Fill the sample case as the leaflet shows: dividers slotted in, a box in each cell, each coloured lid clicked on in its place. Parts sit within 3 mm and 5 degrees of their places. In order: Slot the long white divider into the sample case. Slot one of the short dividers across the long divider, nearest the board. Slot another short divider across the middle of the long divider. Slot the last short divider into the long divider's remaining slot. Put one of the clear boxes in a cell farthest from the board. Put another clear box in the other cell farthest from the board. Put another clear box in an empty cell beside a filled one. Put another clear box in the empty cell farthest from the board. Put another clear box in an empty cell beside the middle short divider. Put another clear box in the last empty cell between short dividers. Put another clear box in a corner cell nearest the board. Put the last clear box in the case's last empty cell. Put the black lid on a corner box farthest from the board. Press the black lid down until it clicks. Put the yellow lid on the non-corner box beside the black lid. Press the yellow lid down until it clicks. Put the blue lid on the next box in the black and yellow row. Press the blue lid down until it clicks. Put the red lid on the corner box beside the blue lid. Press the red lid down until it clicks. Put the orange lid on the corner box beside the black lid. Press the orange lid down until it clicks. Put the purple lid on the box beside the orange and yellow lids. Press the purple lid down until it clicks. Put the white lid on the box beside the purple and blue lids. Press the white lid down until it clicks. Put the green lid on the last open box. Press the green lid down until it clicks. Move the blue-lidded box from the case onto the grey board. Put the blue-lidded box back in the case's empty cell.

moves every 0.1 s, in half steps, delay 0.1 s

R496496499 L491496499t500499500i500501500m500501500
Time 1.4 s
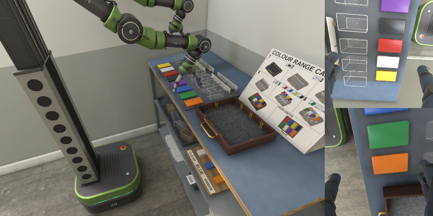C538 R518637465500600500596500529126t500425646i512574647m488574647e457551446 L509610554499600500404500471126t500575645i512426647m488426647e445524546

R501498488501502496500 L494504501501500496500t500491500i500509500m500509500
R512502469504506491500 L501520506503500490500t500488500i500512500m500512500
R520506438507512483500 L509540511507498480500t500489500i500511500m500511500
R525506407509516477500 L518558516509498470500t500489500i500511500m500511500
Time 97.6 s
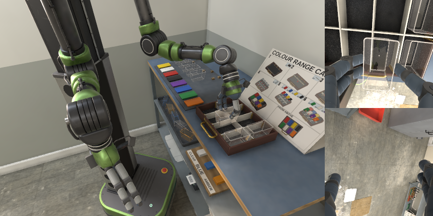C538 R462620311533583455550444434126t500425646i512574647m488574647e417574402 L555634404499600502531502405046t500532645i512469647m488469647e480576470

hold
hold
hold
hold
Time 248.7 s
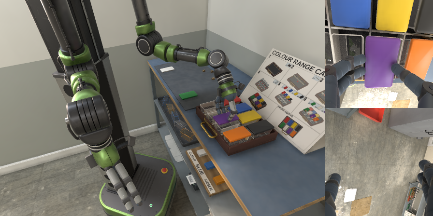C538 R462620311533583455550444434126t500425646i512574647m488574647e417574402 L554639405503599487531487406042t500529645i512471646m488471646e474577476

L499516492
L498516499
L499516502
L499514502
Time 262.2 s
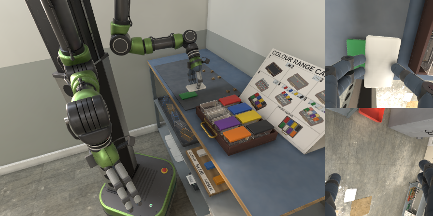C538 R462620311533583455550444434126t500425646i512574647m488574647e417574402 L531636468503600492531491405042t500529645i512471646m488470646e439574479

L552502370494500498500
L549510370494500498500
L544512384
L536510405495500496500
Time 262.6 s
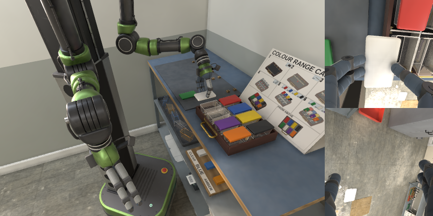C538 R462620311533583455550444434126t500425646i512574647m488574647e417574402 L539637446503599489531489406042t500529645i512471646m488470646e448576485

L524506436
L513504465
L505502486
hold
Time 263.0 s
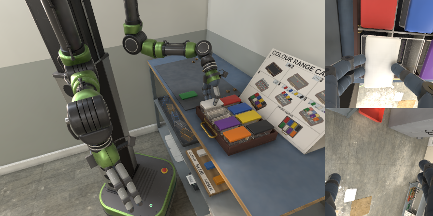C538 R462620311533583455550444434126t500425646i512574647m488574647e417574402 L544638434504599488531487406042t500529645i512471646m488470646e455577485

hold
hold
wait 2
L498498503
hold
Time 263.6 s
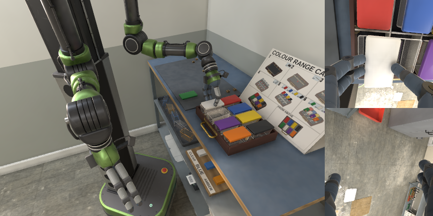C538 R462620311533583455550444434126t500425646i512574647m488574647e417574402 L545638433504599487531487406042t500529645i512471646m488470646e456578485

hold
hold
hold
L509500474500498500500
L516502447
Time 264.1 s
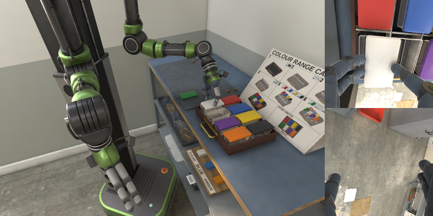C538 R462620311533583455550444434126t500425646i512574647m488574647e417574402 L545638433504599487531487406042t500529645i512471646m488470646e455577485

L523502428
L522500425498498499500
L514504446
L507510470
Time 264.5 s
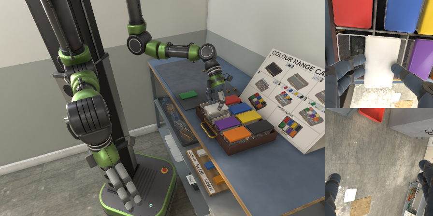C538 R462620311533583455550444434126t500425646i512574647m488574647e417574402 L548639423505599488532487406042t500529645i512471646m488470646e462578483

L501516491
L498518499
L499516502
L499514502
